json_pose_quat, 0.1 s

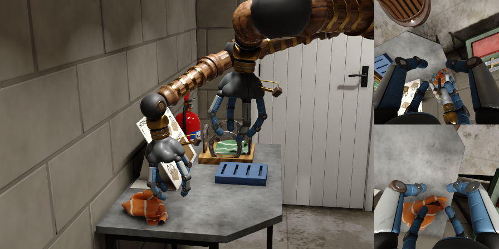R 694 142 111, -18 -4 -98, 55 82 -13, 75, tips 0 -48 179, 47 0 179, 0 47 179, -48 0 179. L 489 186 327, 14 -3 -99, -37 92 -8, 69, tips 0 45 179, 45 0 179, 0 -44 179, -45 0 178. Base. Camera 364 1432 682, 20 -94 -26, -98 -20 -3
{"right": {"position": [0.694, 0.142, 0.111], "rotation": [0.083, -0.294, -0.951, 0.044], "gripper": 0.075, "thumb": [0.000, -0.048, 0.179], "index": [0.047, 0.000, 0.179], "middle": [0.000, 0.047, 0.179], "ring": [-0.048, 0.000, 0.179]}, "left": {"position": [0.489, 0.186, 0.327], "rotation": [0.063, -0.192, 0.979, -0.030], "gripper": 0.069, "thumb": [0.000, 0.045, 0.179], "index": [0.045, 0.000, 0.179], "middle": [0.000, -0.044, 0.179], "ring": [-0.045, 0.000, 0.178]}, "base": [0.000, 0.000, 0.000]}

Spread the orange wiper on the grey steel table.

{"right": {"position": [0.697, 0.144, 0.073], "rotation": [0.077, -0.294, -0.952, 0.038], "thumb": [0.000, -0.047, 0.179], "index": [0.048, 0.000, 0.179], "middle": [0.000, 0.048, 0.178]}, "left": {"position": [0.489, 0.185, 0.327], "ring": [-0.045, 0.000, 0.179]}}
